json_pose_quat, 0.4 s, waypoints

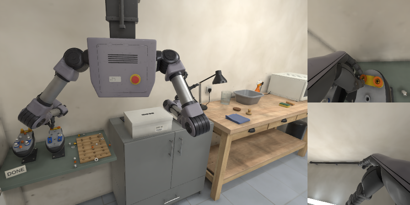R 237 -423 567, 2 -73 68, 82 40 41, 96, tips 15 -12 123, 26 105 124, 5 106 125, -16 106 122, -40 102 103. L 355 549 189, 2 -3 -100, -52 -86 2, 6, tips 15 -32 124, 22 -62 125, 5 -44 74, -11 -40 66, -27 -38 60. Base. Camera -862 -35 813, 93 -12 -34, -12 -99 3
{"right": {"position": [0.237, -0.423, 0.567], "rotation": [0.816, 0.349, 0.191, -0.420], "gripper": 0.096, "thumb": [0.015, -0.012, 0.123], "index": [0.026, 0.105, 0.124], "middle": [0.005, 0.106, 0.125], "ring": [-0.016, 0.106, 0.122], "little": [-0.040, 0.102, 0.103]}, "left": {"position": [0.355, 0.549, 0.189], "rotation": [0.011, 0.963, -0.269, 0.011], "gripper": 0.006, "thumb": [0.015, -0.032, 0.124], "index": [0.022, -0.062, 0.125], "middle": [0.005, -0.044, 0.074], "ring": [-0.011, -0.040, 0.066], "little": [-0.027, -0.038, 0.060]}, "base": [0.000, 0.000, 0.000]}

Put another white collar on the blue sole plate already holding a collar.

{"left": {"position": [0.356, 0.544, 0.207], "rotation": [0.011, 0.971, -0.239, 0.012], "ring": [-0.012, -0.040, 0.066]}}
